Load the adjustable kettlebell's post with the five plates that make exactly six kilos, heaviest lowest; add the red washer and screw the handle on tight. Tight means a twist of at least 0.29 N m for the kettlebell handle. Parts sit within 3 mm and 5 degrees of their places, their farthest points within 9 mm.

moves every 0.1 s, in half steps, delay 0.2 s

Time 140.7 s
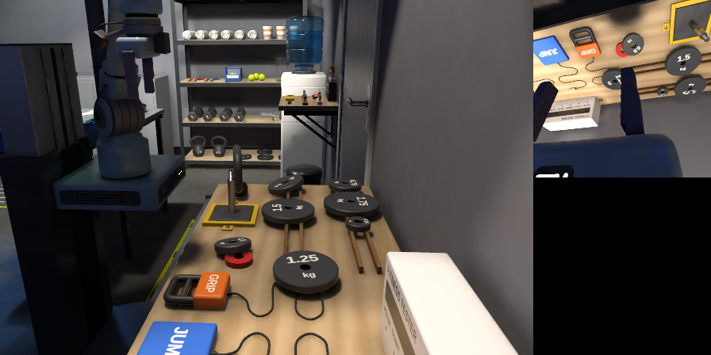C518 R446526451500600500506500600072e417457525

hold
R500500500500518500500
R500500500500546500500
R500500500500566500500
R500500500500580500500
R500500500500588500500
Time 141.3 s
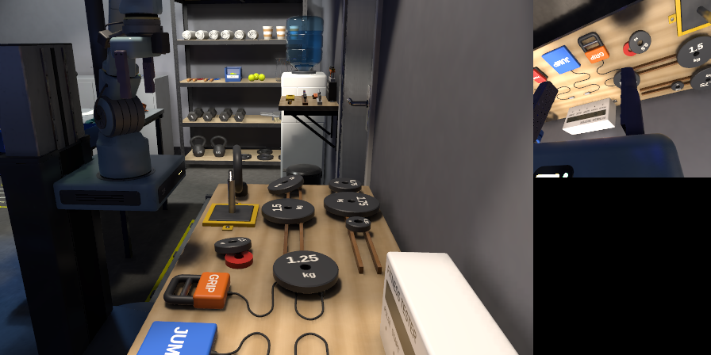C518 R446526451500600500529500596072e418457526

R500500500500588500500
R500500500500584500500
R500502500500574500500
R509514499503556499500
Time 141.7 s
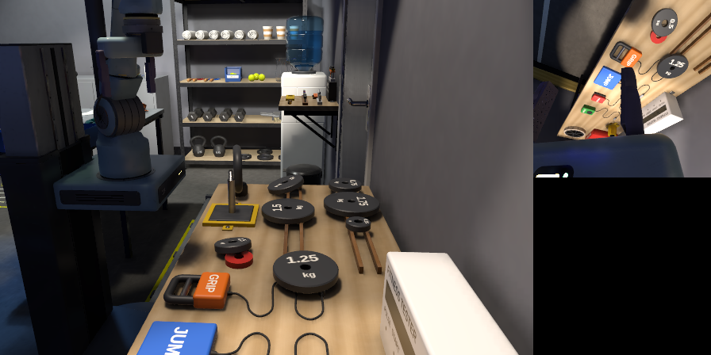C518 R446526451500600500581500559072e420457527

R523534496503534497500
R539558494506528496500
R550576494507530492465
R554586493507534492500
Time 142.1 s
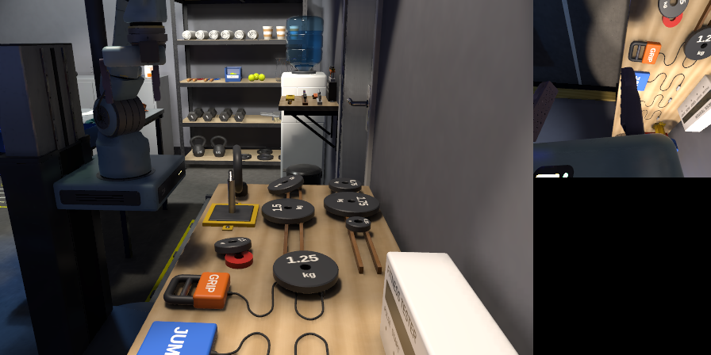C518 R449531451501600501597498525072e424459526

R556586494507534492500
R559584493508534490500
R559586493508536490500
R557588492507536492500
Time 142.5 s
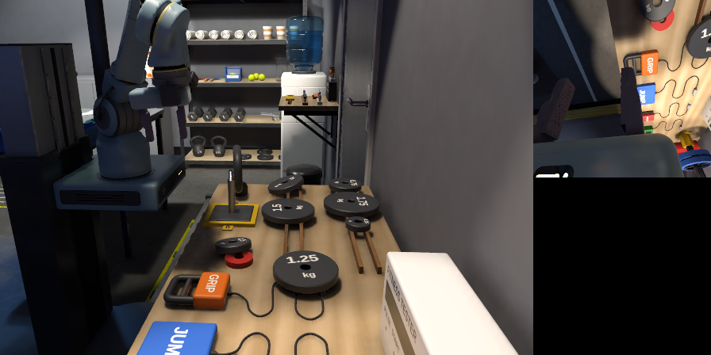C518 R461550450508599506600492499045e435465519

R559588493507536492500e559550470
R559586493508536490500
R559586493508536490500
R557584492508534490500
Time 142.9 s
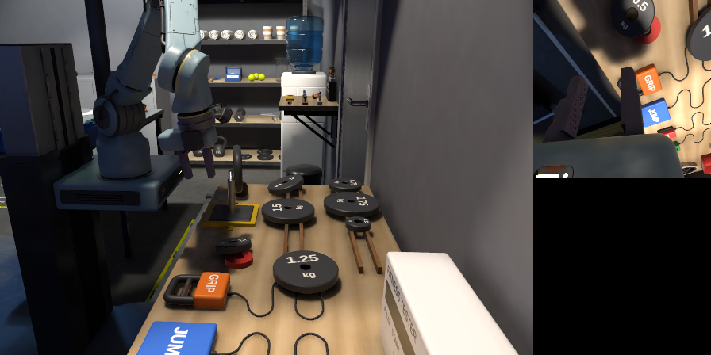C518 R474569448517598509595487471037e447475512

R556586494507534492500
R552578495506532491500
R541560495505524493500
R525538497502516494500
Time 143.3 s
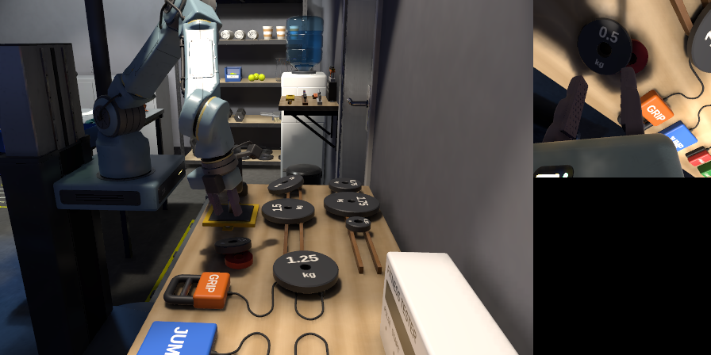C518 R486588447525596510583484447037e458487505

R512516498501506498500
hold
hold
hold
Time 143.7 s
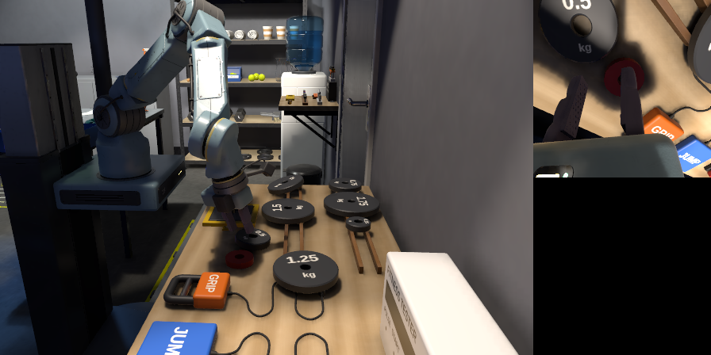C518 R491595446528595509577483438037e462494503

hold
R513498510501508498500
R529496518503518499500
R545496528505528498500
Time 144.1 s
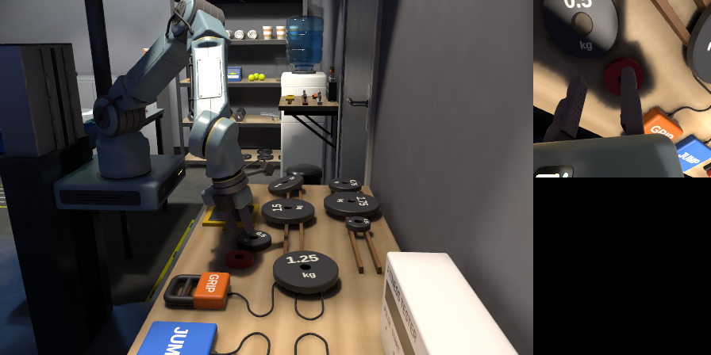C518 R491595447529595509576483438037e462494503

R553498534505534498531
R556498537505534498500
R560496539506536496500
R558498538506536496500
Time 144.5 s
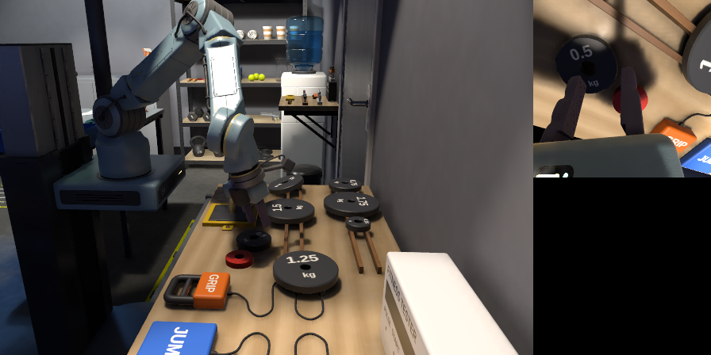C518 R501594453532595506561484422043e466494510

R557498540505536498500
R557498540507536498500
R556498537508536497500
R556500537506536496500
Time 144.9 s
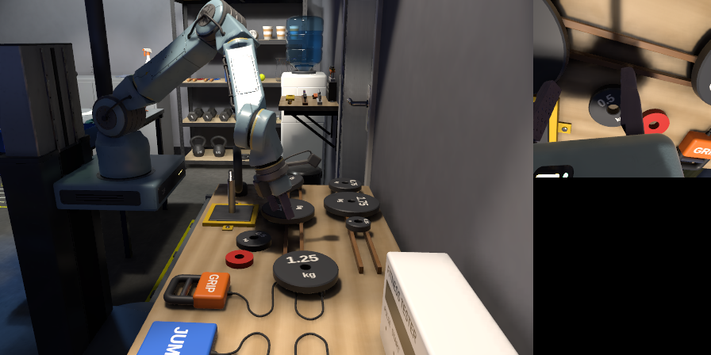C518 R514594462534594501537487408068e473495521

R557500540505536498500e530522559
R557500540505536498500e530524561
R557500540506536496500e527524558
R556500539506536496500
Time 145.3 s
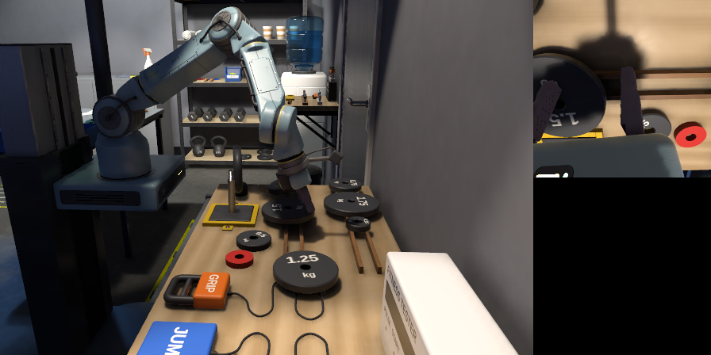C518 R526594471535593496510492401068e479499532

R556502539505534498500
R557502540505536498500
R556500539506536496500
R547500534506530496500
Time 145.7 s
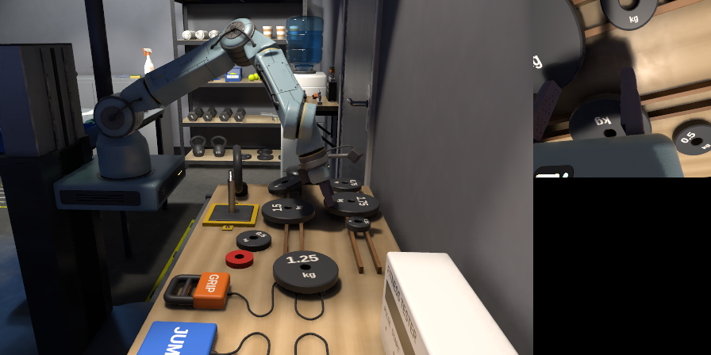C518 R538594480535593490483496402068e484505545

R534502524503522497500
R518502514
R507500505500504500500
hold
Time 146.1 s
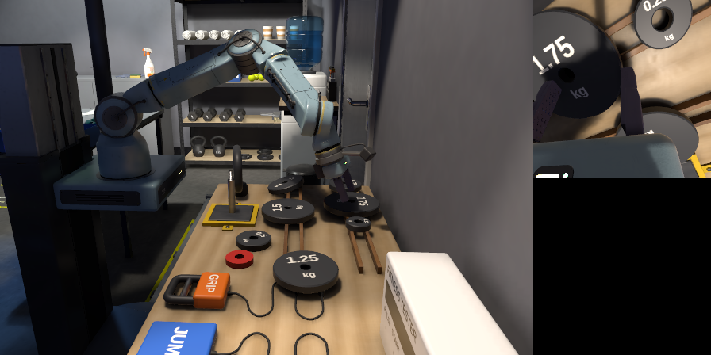C518 R547594486535593486463500407068e488511554

hold
R499518497
R498532495500498500500
R497534497
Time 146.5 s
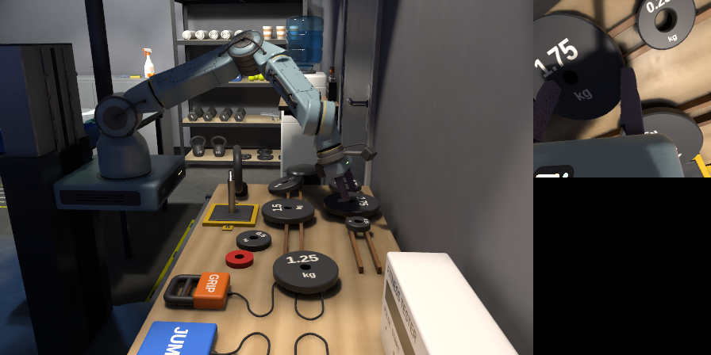C518 R548594486535593486463500407068e488512555

R496524499
R497516501
R497512501502500501500
R496508500503500503500
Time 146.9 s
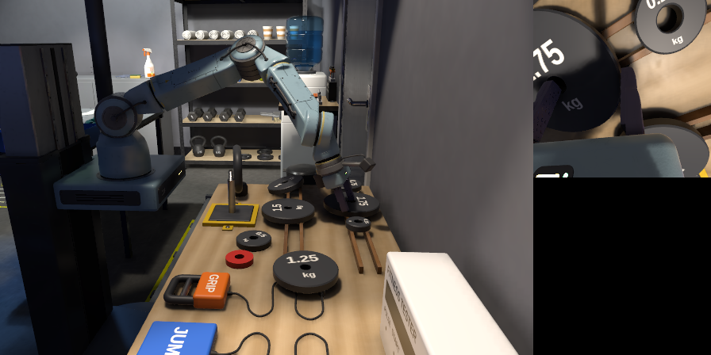C518 R547601486535593486463500407068e490515553

R495508502503500508500
R495508502506498517500
R495510502511498528500
R497512501511498532500
